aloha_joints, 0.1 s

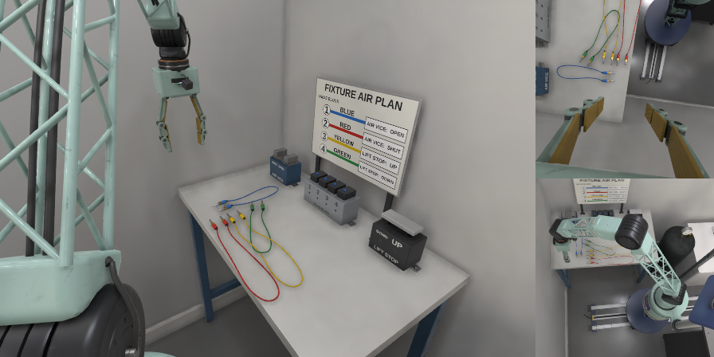R joints 28 32 96 1 51 -28, 725 -362 1111, 1 0 -100, 0 100 0, 101. Torso joints 155. Camera -235 -86 1485, 74 -47 -48, -54 -84 0
[0.484, 0.564, 1.684, 0.010, 0.882, -0.491, 0.58, 0.155]

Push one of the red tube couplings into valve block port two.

[0.510, 0.561, 1.787, 0.013, 0.782, -0.519, 0.35, 0.155]
